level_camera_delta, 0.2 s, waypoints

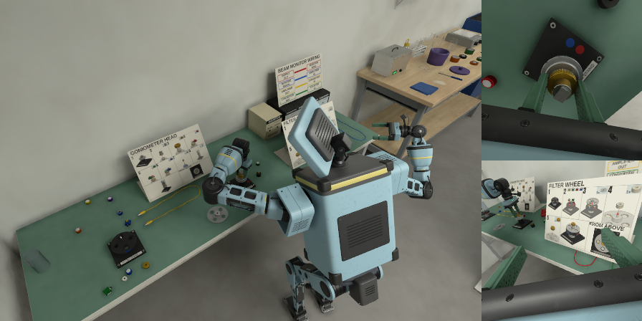R 734 967 1281, -94 19 28, 29 1 96, 110. L -7 1145 1127, 0 100 -1, 84 0 -55, 39. Base. Camera 1236, -1 68 74, 100 1 0

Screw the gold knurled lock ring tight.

R500500500 L502500501500536500487 B500500500
